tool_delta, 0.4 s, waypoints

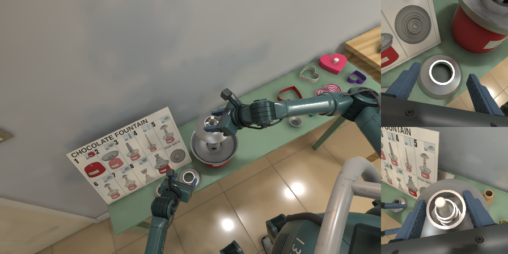R -5 630 386, -67 67 32, 44 1 90, 58. L -128 831 243, 22 73 65, 95 0 -32, 74. Base. Camera 918, -11 86 50, 99 13 0

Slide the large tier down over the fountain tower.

R459496535493501493494 L500500500 B500500500
